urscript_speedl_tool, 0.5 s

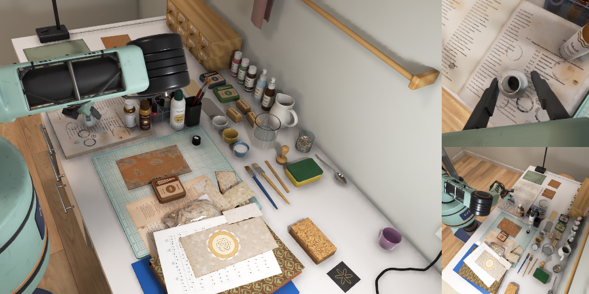R -297 839 939, 16 84 52, 96 0 -29, 52. Camera 883, 8 70 71, 99 -12 0

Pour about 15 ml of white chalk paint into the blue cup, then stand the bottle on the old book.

speedl(in_tool([0.001, 0.001, -0.005, 0.00, 0.00, 0.00]), a=5)
rq_move(32)
